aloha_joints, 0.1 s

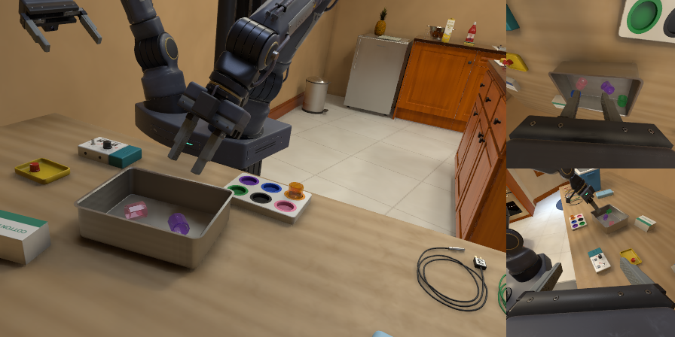R joints -14 18 -11 96 42 70 85, 444 -49 1051, -1 83 -56, 99 -7 -11, 110. L joints 52 17 36 100 -15 35 -6, 511 371 926, 50 -14 -86, -11 97 -23, 40. Torso joints 428. Camera 955 786 1202, -77 -48 -42, -57 81 11
[0.909, 0.293, 0.627, 1.747, -0.258, 0.613, -0.106, 0.36, -0.249, 0.306, -0.190, 1.684, 0.734, 1.220, 1.478, 1.00, 0.428]

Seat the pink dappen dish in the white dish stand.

[0.760, 0.385, 0.606, 1.634, -0.448, 0.734, -0.178, 0.36, -0.249, 0.307, -0.190, 1.683, 0.734, 1.221, 1.477, 1.00, 0.428]
